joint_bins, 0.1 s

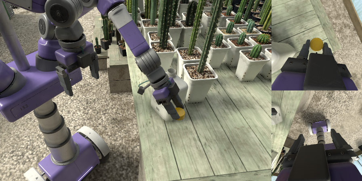R joints -39 30 -12 91 -12 69 34, 430 1 418, 0 0 -100, 0 -100 0, 94. L joints -8 49 -16 84 -47 15 48, 666 224 256, 58 11 -81, 19 -98 0, 46. Torso joints 366. Camera 847 -259 793, -47 59 -66, 78 62 0

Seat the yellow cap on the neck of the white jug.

128 128 128 128 128 128 128 255 128 117 127 135 130 133 128 99 128
